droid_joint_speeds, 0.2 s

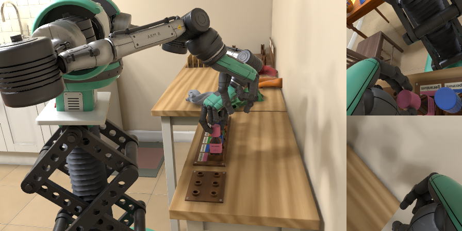R joints 105 100 -93 136 70 -65 40, 404 -330 253, 0 1 -100, 100 0 0, 11, tips 15 29 124, 15 65 126, 6 44 74, -10 40 66, -21 39 60. L joints 81 -4 -88 57 111 -96 -109, 395 -103 111, -1 0 -100, 98 17 -1, 24, tips 15 -25 125, 24 -65 126, 6 -65 125, -10 -40 64, -21 -40 57. Torso joints 263. Camera 199 -1050 524, 7 93 -35, 99 -10 -7

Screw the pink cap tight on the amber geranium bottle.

[0.00, 0.01, 0.00, 0.00, 0.00, 0.01, -0.01, 0.89, 0.000, 0.000, 0.000, 0.000, 0.000, 0.000, 0.000, 0.000, 0.000, 0.000, 0.000, 0.000, 0.000, 0.000, 0.000, 0.01, -0.04, -0.01, -0.05, -0.01, -0.05, -0.02, 0.72, 0.003, 0.011, 0.001, 0.003, -0.008, 0.000, 0.000, -0.009, -0.002, 0.000, 0.000, 0.000, 0.000, 0.000, 0.000, 0.000]
